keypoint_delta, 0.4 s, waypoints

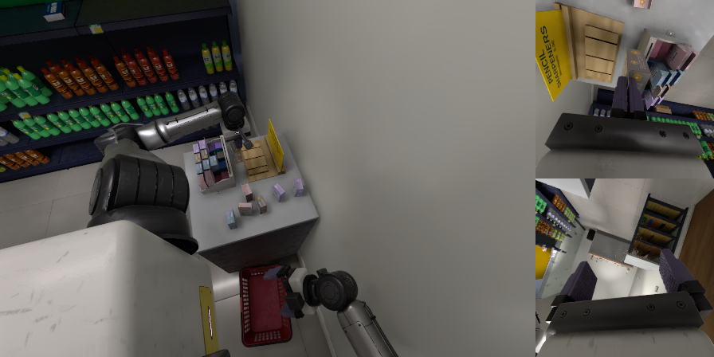R 29 653 16, -74 68 -1, 41 44 -80, 94. L -114 636 522, 0 100 0, -94 0 -34, 1. Base. Head 74 60. Camera 894, 0 87 50, 100 0 0

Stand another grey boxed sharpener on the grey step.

R500500500 L369506574504501504496501499 B500500500
